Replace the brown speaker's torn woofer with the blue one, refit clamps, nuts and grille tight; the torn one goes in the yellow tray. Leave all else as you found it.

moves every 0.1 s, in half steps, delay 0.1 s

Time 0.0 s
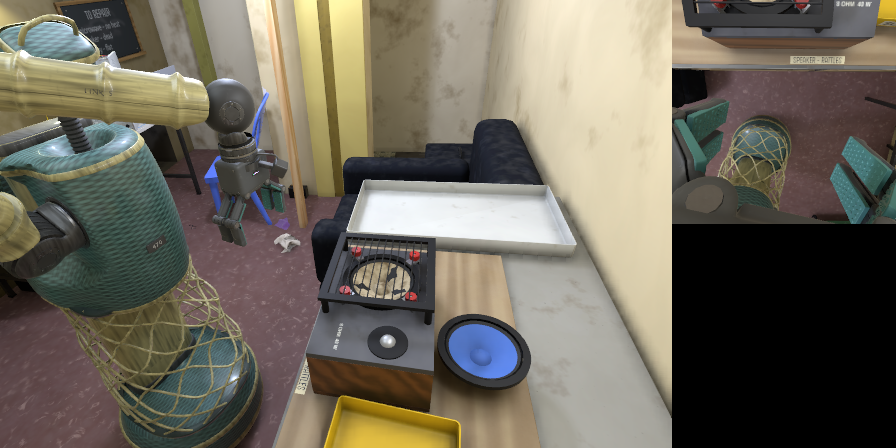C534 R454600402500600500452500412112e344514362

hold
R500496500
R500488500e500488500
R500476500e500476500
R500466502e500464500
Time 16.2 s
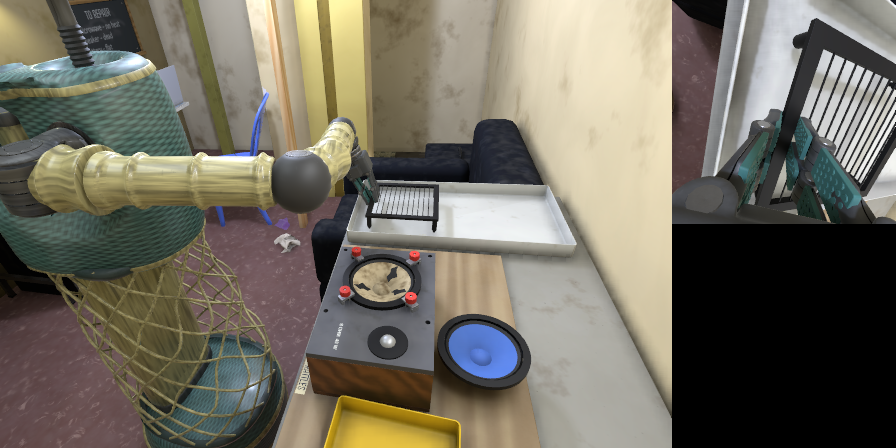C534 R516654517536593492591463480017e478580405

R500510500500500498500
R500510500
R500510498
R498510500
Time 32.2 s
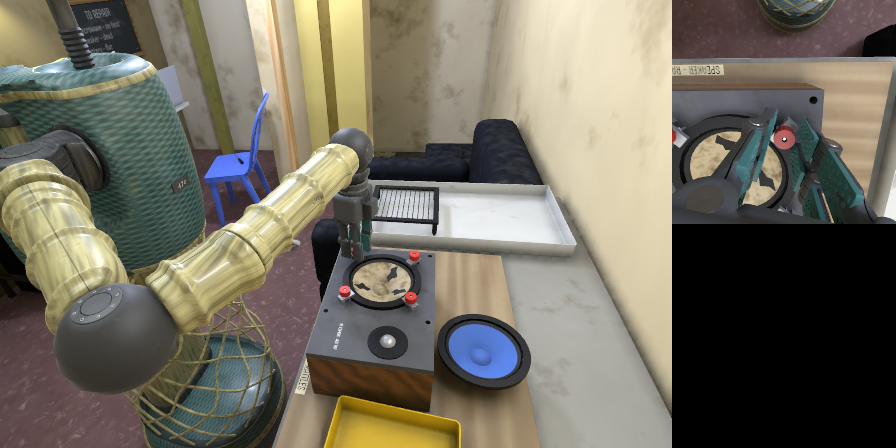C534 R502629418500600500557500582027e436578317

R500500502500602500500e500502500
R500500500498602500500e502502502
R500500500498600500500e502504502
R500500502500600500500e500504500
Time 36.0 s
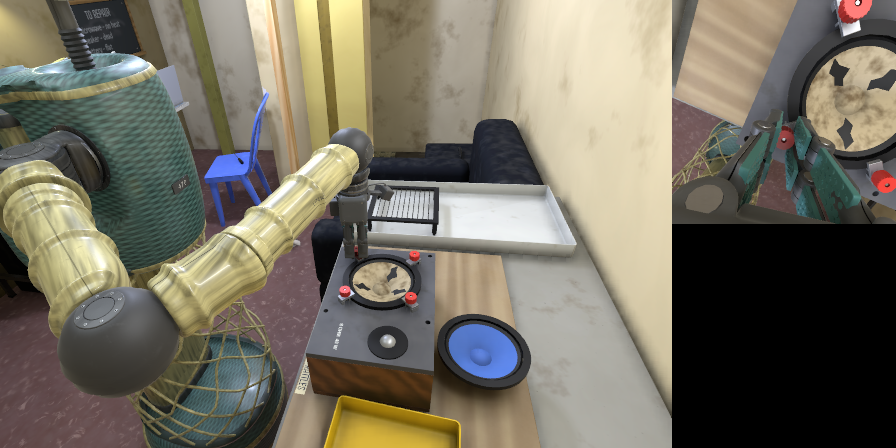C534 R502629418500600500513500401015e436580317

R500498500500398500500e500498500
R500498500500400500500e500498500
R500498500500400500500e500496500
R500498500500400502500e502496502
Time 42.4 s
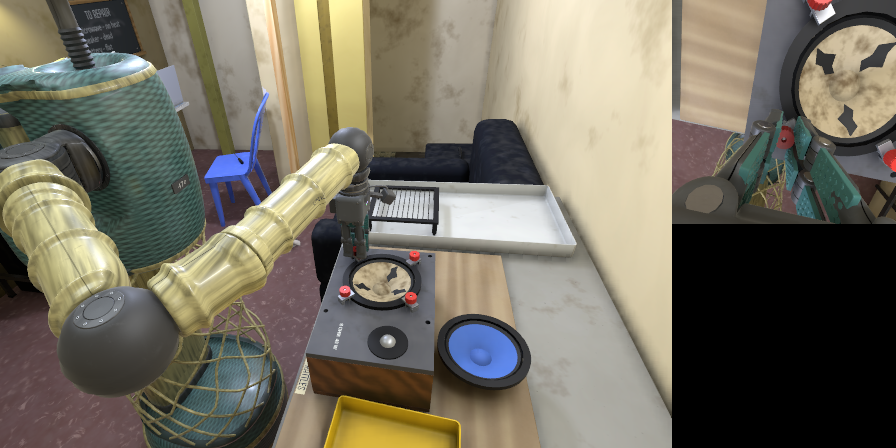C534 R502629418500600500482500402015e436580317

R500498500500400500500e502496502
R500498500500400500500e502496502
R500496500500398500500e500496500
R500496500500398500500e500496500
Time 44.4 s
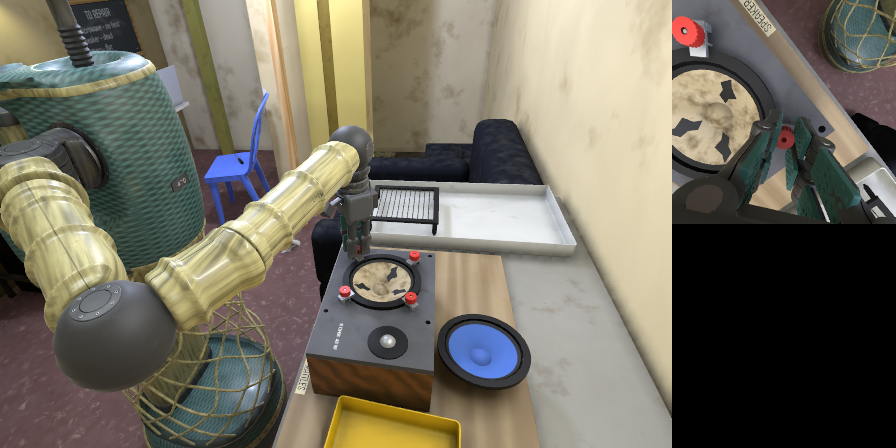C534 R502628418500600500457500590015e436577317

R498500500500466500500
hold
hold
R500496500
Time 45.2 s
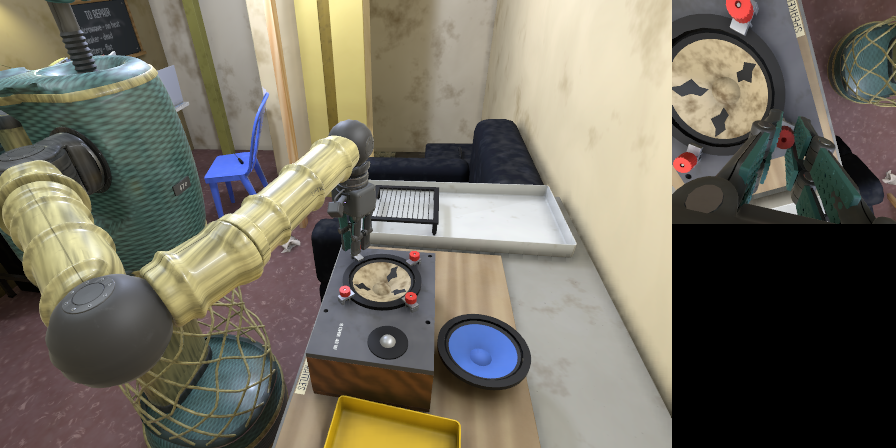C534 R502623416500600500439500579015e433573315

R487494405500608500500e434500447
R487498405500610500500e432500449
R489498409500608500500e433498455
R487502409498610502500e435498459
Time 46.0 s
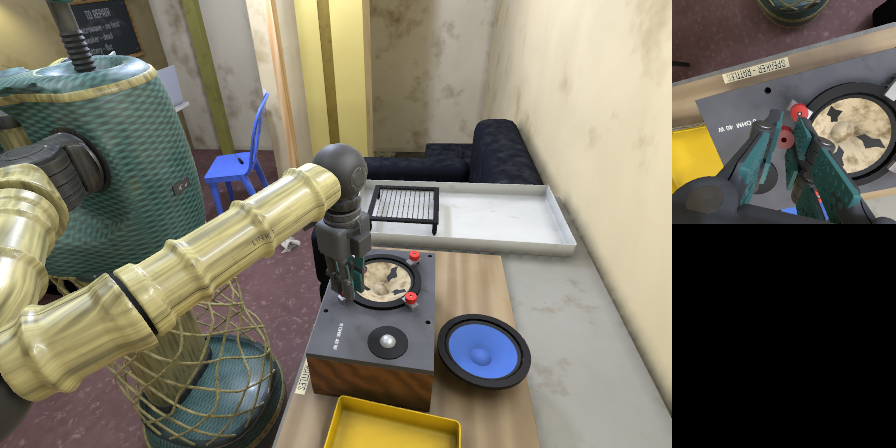C534 R496621378500600500576500565015e407573297

R488522417498608500500e442512474
R491536427500600500500e453512481
R495544458500564500500e469512488
R497542486498530500500e488512495
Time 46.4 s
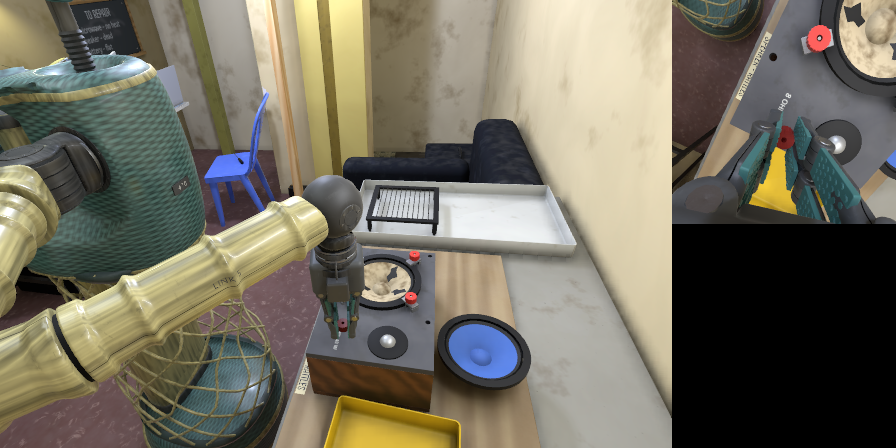C534 R494626359500600501600500492015e394575292

R500528502
R500514504
hold
hold
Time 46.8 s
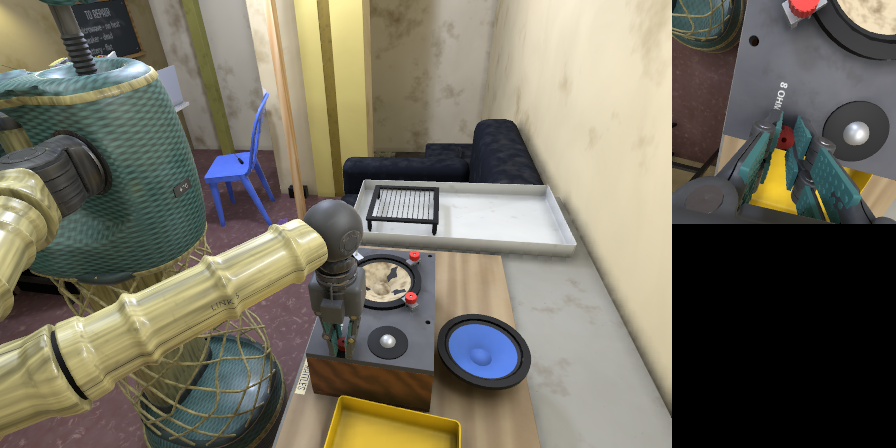C534 R494633358500600500598500479015e393577291

hold
hold
R500502502500500500513
hold
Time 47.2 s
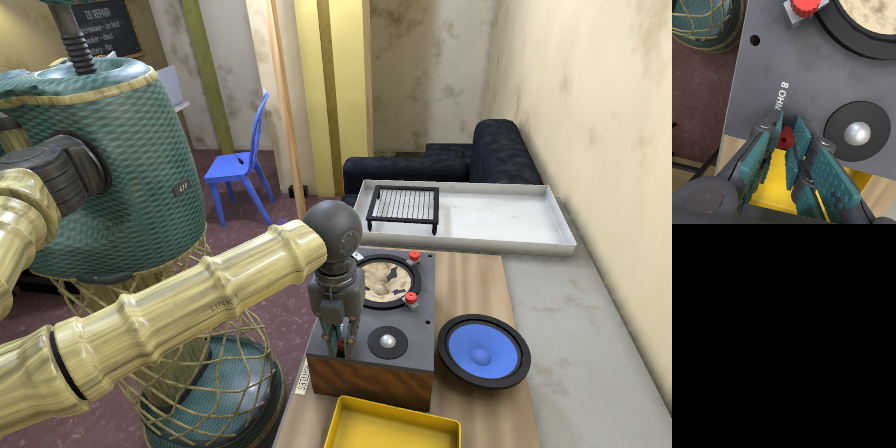C534 R493633357500600500598500479016e393577291

hold
hold
R500486502
R500468500
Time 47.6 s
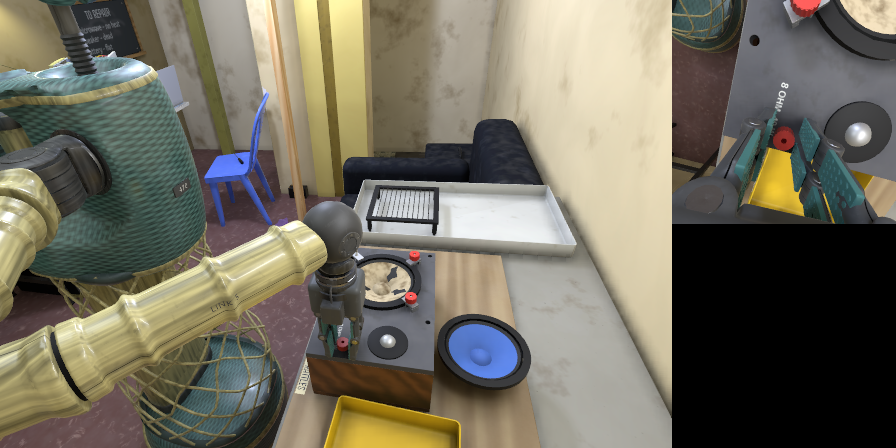C534 R493632358500600500598500479029e393576291

R507454509500518500500
R516452523500552500500e525486510
R529462540500578500500e543490517
R536478551500588500500e554488524
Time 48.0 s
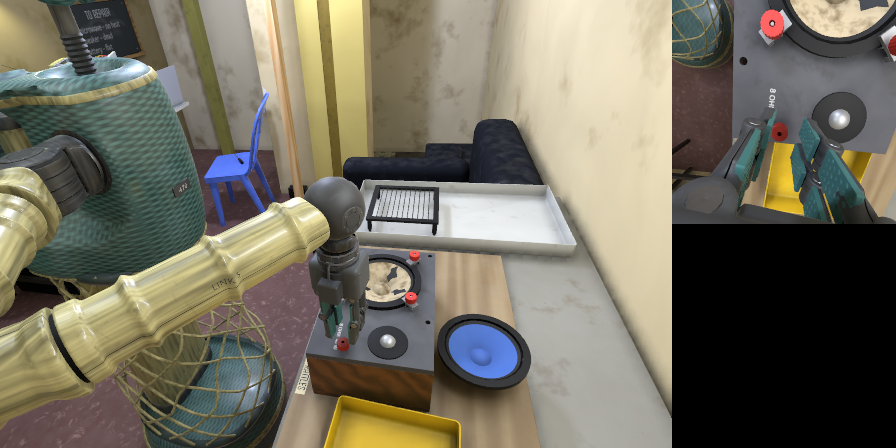C534 R496624361500600500589500455029e395573292

R540488555500592500500e560488528
R540496557500596500500e564496533
R542496557500598500500e562496533
R542500559500596500500e563496537
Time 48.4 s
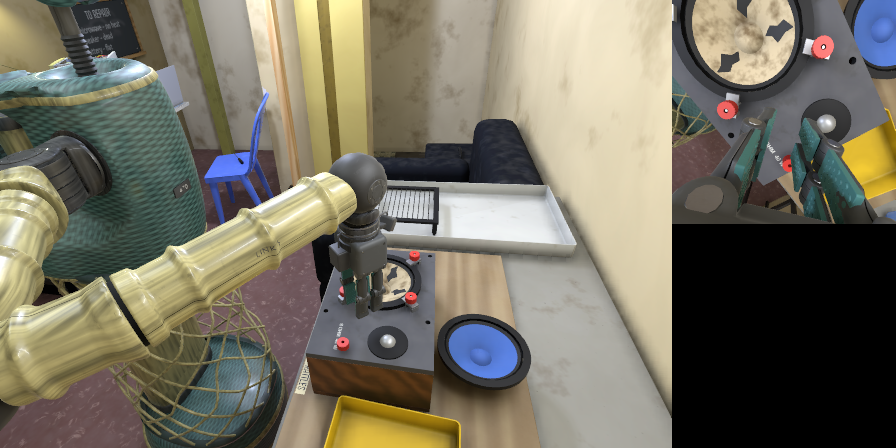C534 R505622374500600500532500405029e411571300

R544498559498596500500e563492539
R542502559498598500500e559496538
R542498559500598498500e555496538
R542500559500596498500e551496538
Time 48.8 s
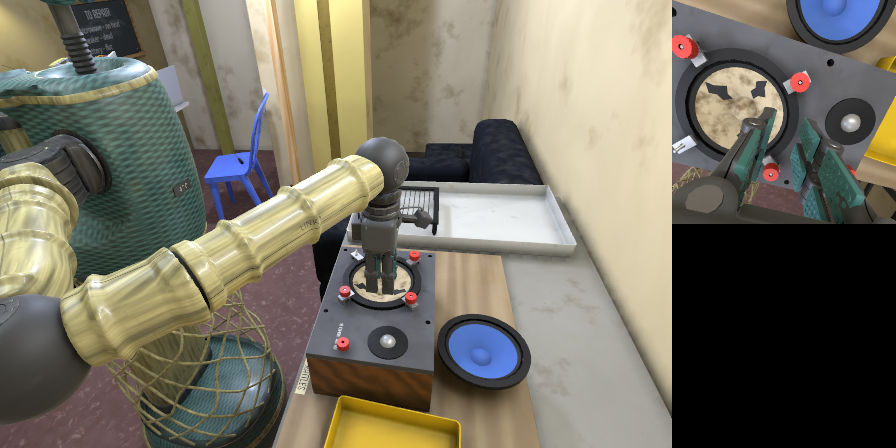C534 R515622386500600500461500408029e424570308

R542498557500596498500e553490542
R542500559500598500500e553494544
R542498559500598500500e553498546
R544500559500598500500e549496546
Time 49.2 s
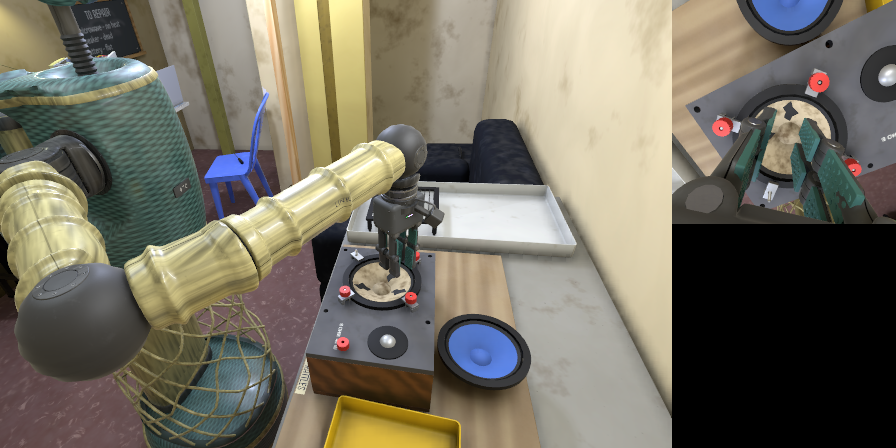C534 R523622397499600500414499449029e433569315

R544500559500600498500e552492552
R536502553498586498500e541494543
R529506542498570498500e533496537
R516506523500542498500e517500519
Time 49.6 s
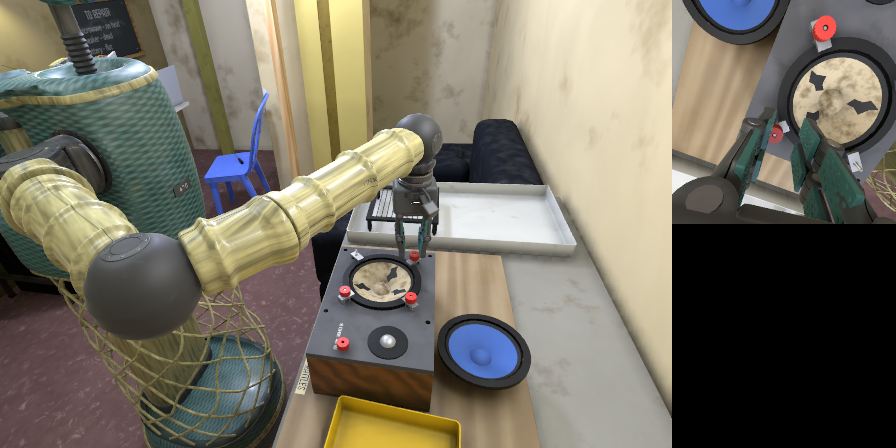C534 R532622409500600500401500514029e444568325

R505500508e504502504
R500498500
R500498500500500500500
hold
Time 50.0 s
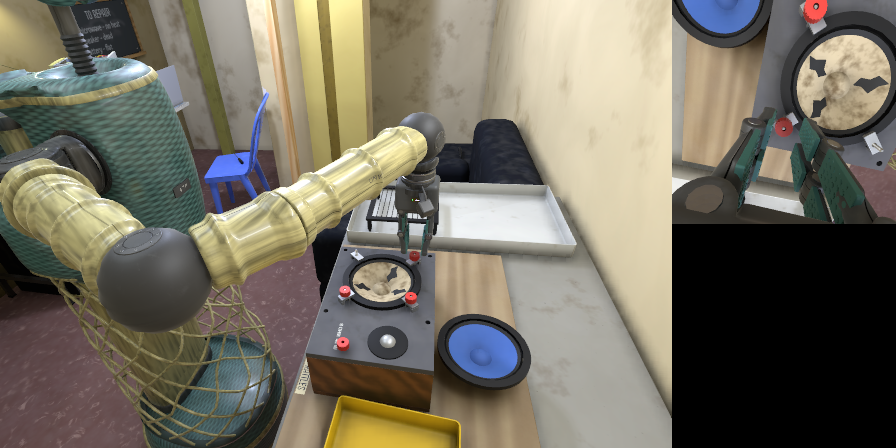C534 R533622411500600500404500526029e446568328

R500510500
R500520500
R500526500
R500526502
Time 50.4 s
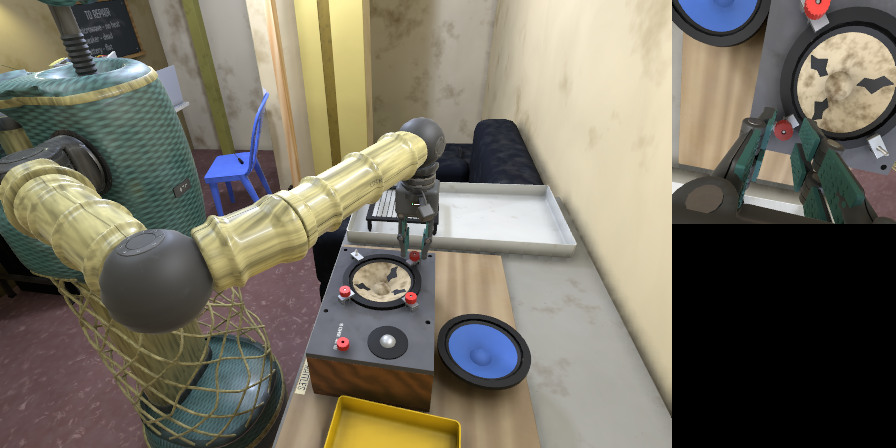C534 R533625411500600500404500526029e446568328

R500520502e498514498
R500514500e500514498
hold
R500500500
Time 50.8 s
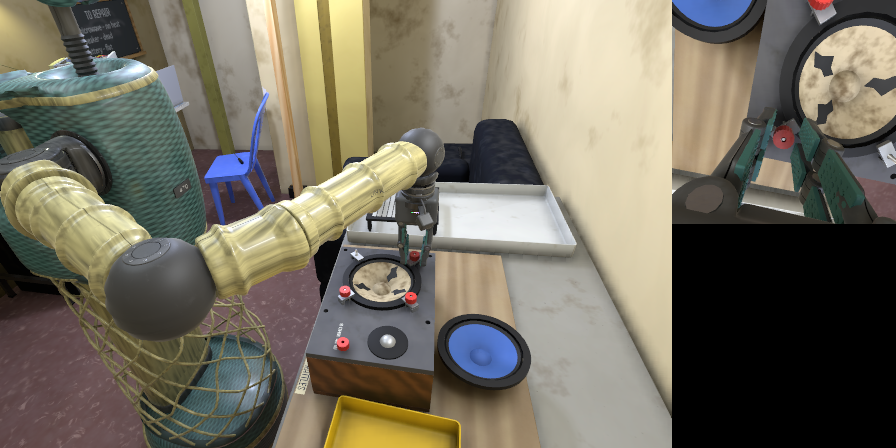C534 R533629411500600500404500526029e446571328

hold
R500498502500500500471
R500498500
hold
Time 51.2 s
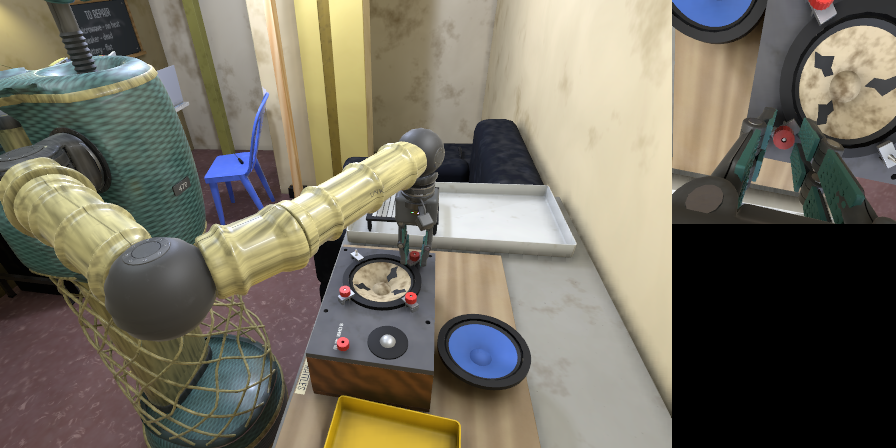C534 R533629411500600500404500526022e446571328

hold
hold
hold
R500500500500458500500e502502502
R500500500500418500500e500504500
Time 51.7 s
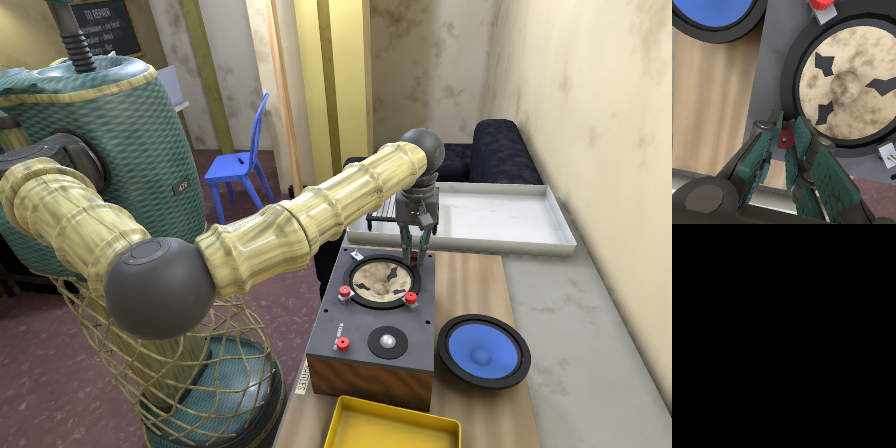C534 R533629411500600500403500526015e446571328

R500500500502400500500e498504498
R500500500502398500500e498502498
R500500500500398500500e500502500
R500500500500398500500e498504498
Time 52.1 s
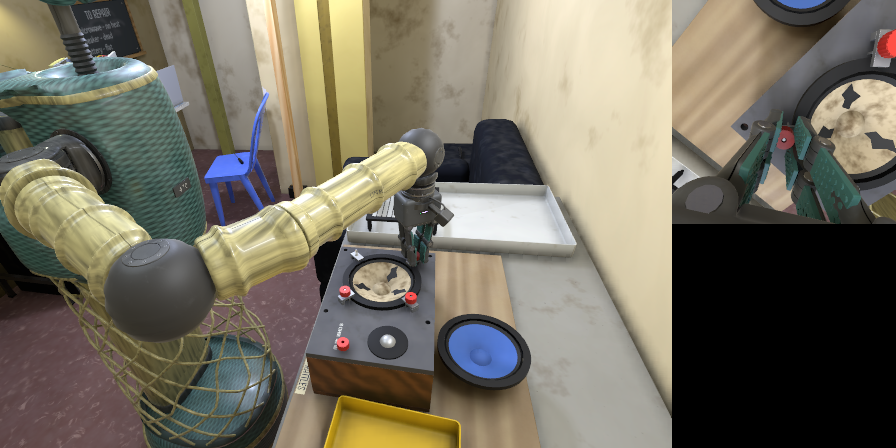C534 R533629411500600500408500460015e446572328

R500500502500400500500e500502500
R500500500500398500500e500502500
R500500500500400502500e500506500
R500500500500398502500
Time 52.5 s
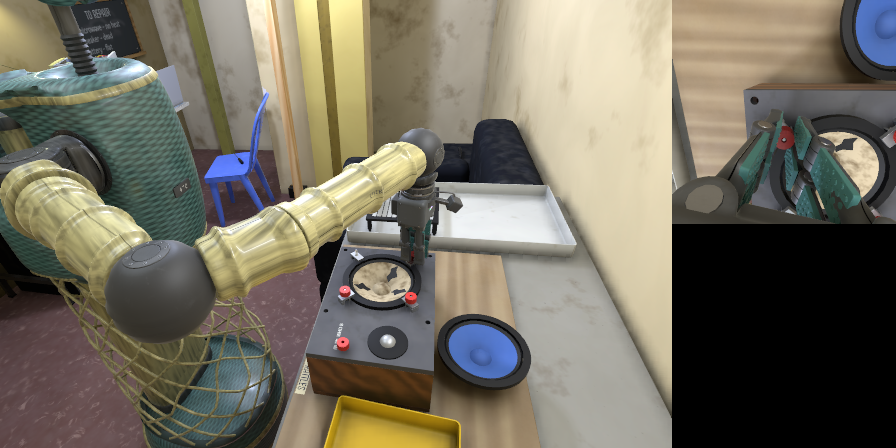C534 R533629411500600500461500408015e446572328

R500500500500398502500e502502502
R500500500500400500500
R500500500502400500500e498504498
R500500500500400502500e500506500
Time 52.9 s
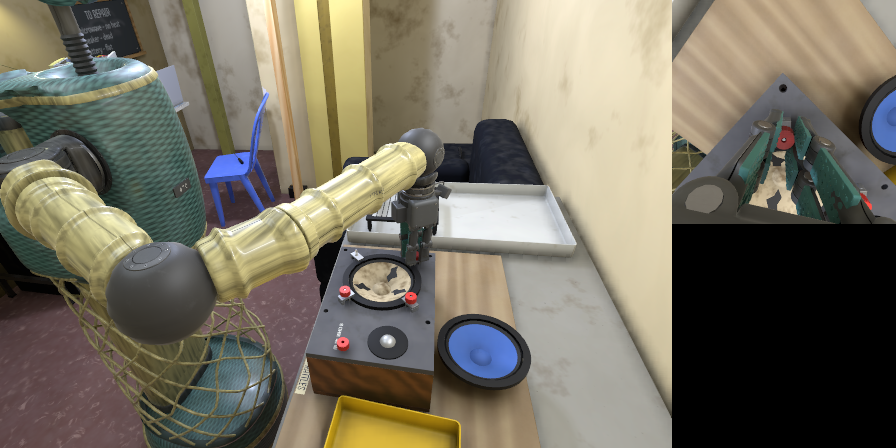C534 R533629411500600500535500406015e446572328

R500500500500398502500e500508500
R500500502502398500500
R500500502502400500500e498502498
R500500500500400502500e502506502
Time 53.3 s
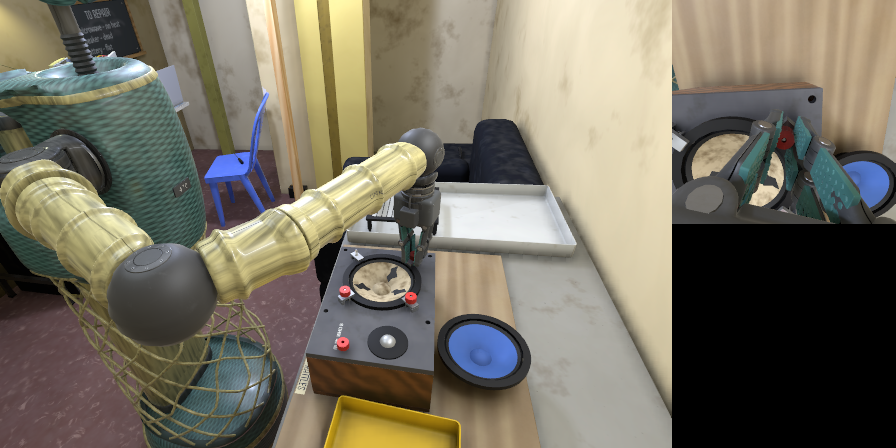C534 R533629411500600500590500456015e446573328

R500500500500398502500
R500500500502398500500e498502498
R500500502502398500500e498508498
R500500502500400502500e502506502
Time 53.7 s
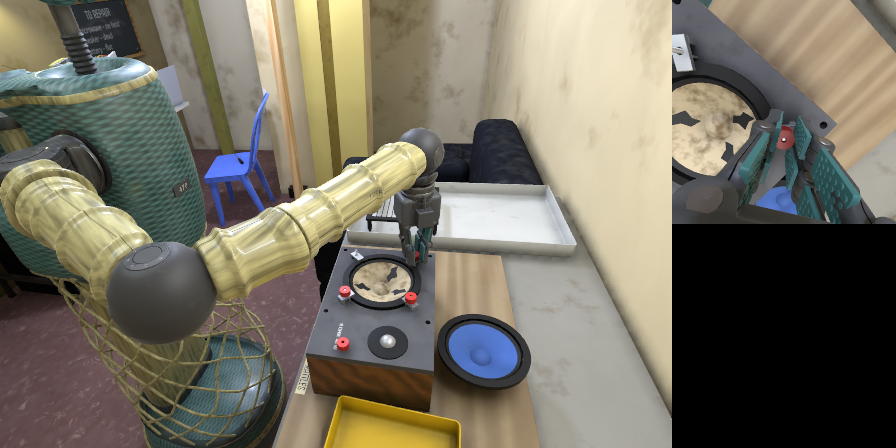C534 R533629411500600500593500538015e446574328

R500500502500400502500e502502502
R500500502502400502500e500502500
R500500500502398502500e500502500
R500500500500398502500e502502502
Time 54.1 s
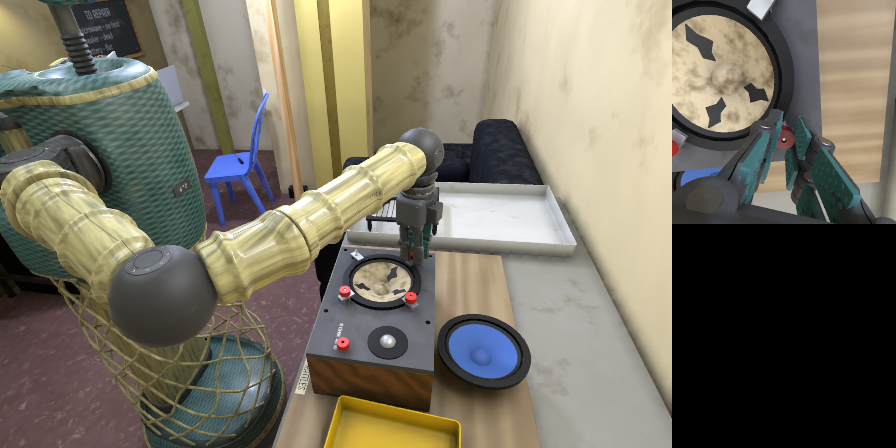C534 R533629411500600500551500586015e446574328

R500500502500424500500
R500500502500466500500
R500500502500492500500
hold
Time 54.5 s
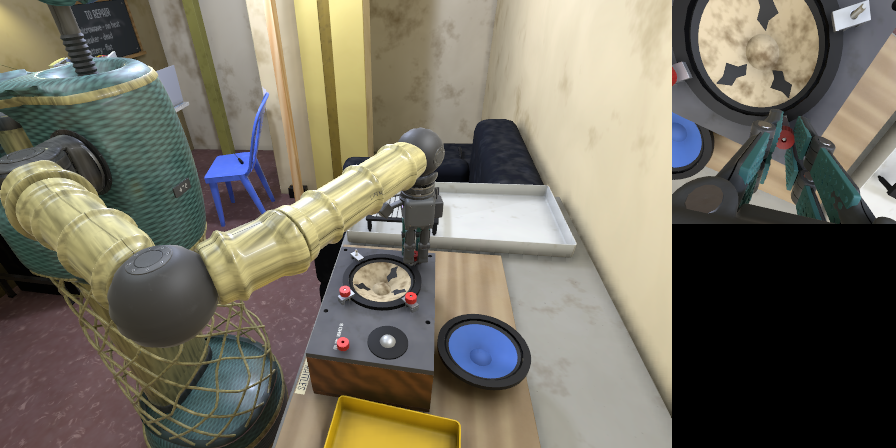C534 R533629411500600500500500600015e446574328

R500500502500500500511
R500500502500510500500
R500500500500526500500e498504498
R500500500500552500500
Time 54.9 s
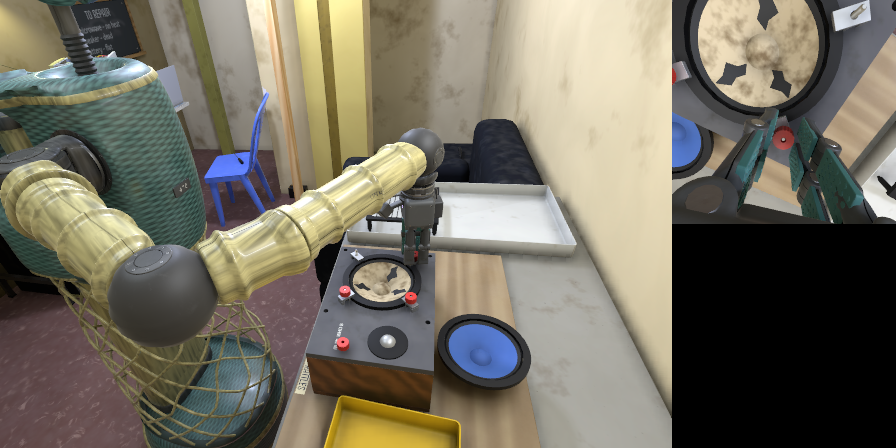C534 R533629411500600500502500600027e446574328

R500500500500580500500e500500500
R500498500500596500500e500500500
R500500500500600500500e498502498
R500498500500602500500e500496500
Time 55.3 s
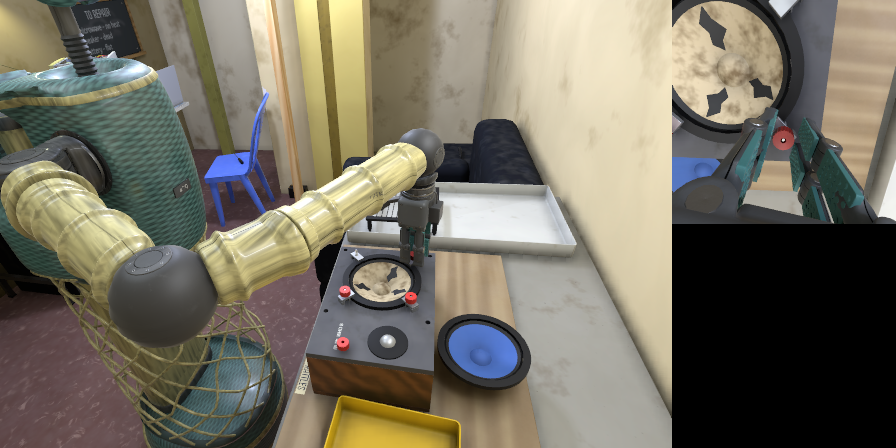C534 R533630411500600500553500585026e446574328

R498500502500600500500e500500500
R500498502498600500500e502498502
R500498500498600502500e502500502
R500500500500600500500
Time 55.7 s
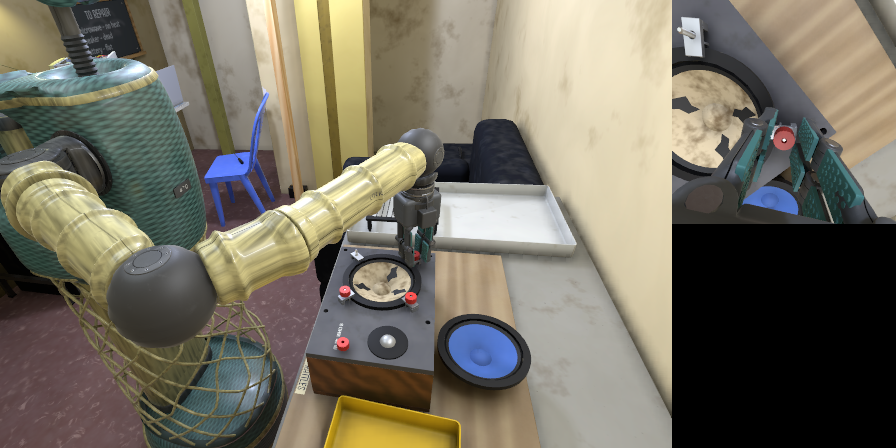C534 R533629411500600500597500526026e446574328

R500502502500602500500e500496500
R500498500500602500500e500500500
R500500502500600500500e500500500
R500500500498602500500e500502500
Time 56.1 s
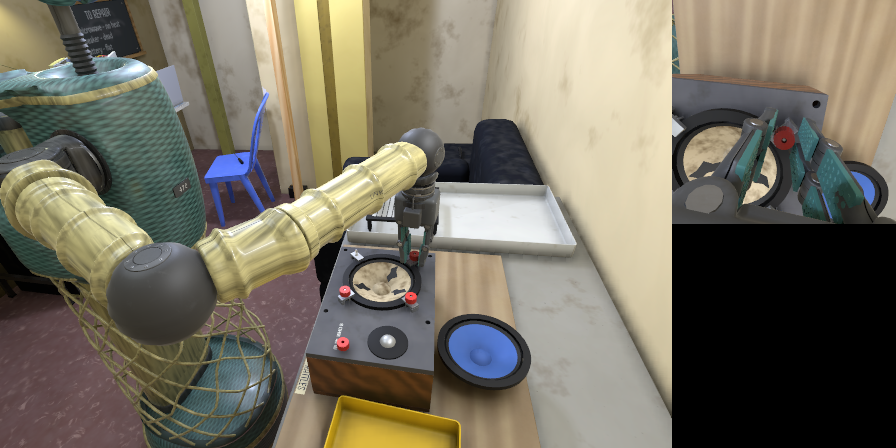C534 R533629411500600500588500453026e446573328

R498500500498600500500
R500500502500600500500e500498500
R500498502500602500500e500500500
R500500500500602500500e500500500
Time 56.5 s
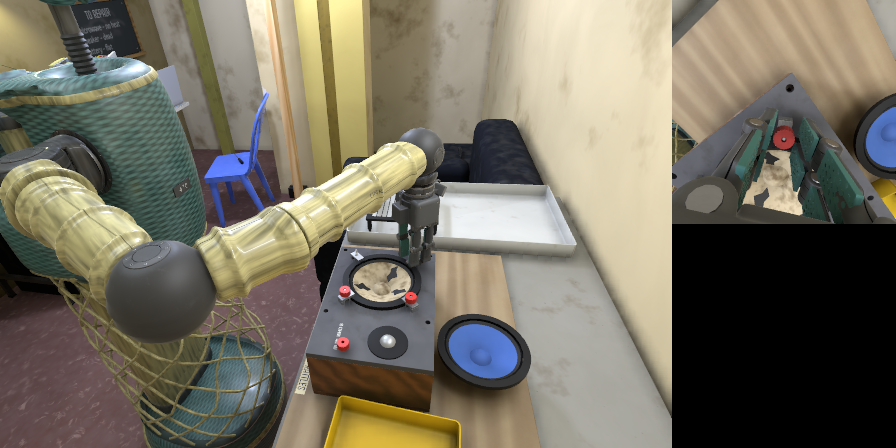C534 R533629411500600500532500405026e446572328

R500500500500602500500e500498500
R500500500500600500500e500498500
R500498502500600500500e500498500
R500498502500602500500e500498500
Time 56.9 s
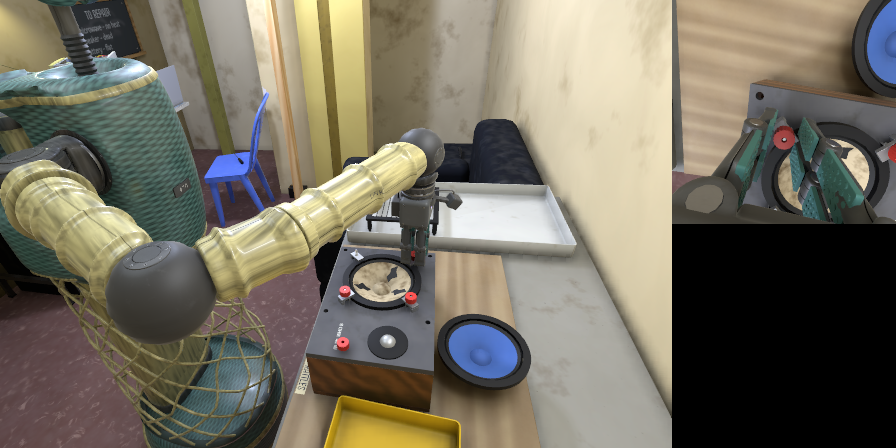C534 R533629411500600500458500409026e446572328

R498500500500602500500e498498498
R500500500498602500500e502496502
R500500500498600500500e502498502
R500498502500580500500
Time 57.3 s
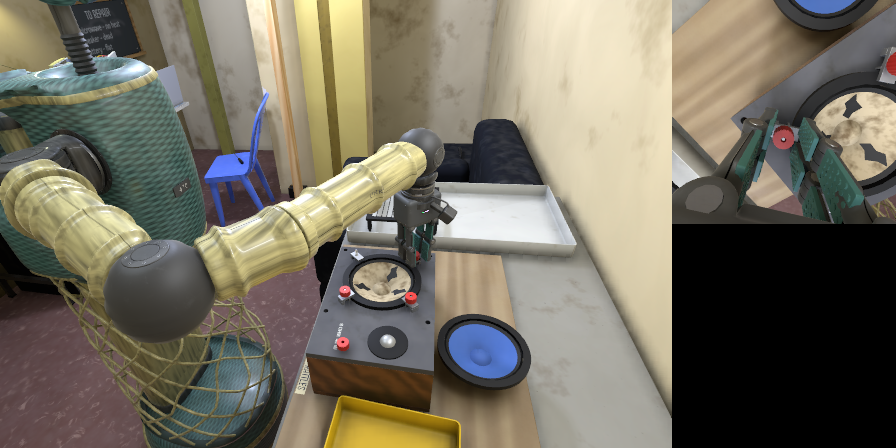C534 R533629411500600500407500463026e446572328

R500498502500542500500
R500498500500512500500
R500500500
hold
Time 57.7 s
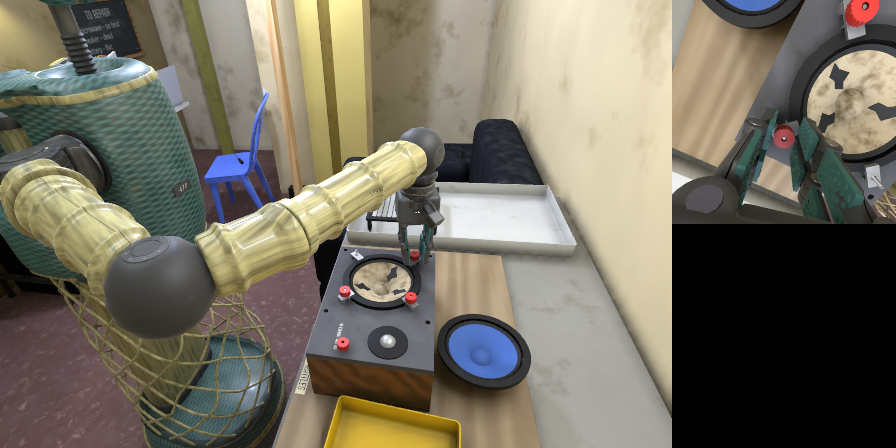C534 R533629411500600500400500500026e446571328

R500500500500500500473
hold
hold
hold
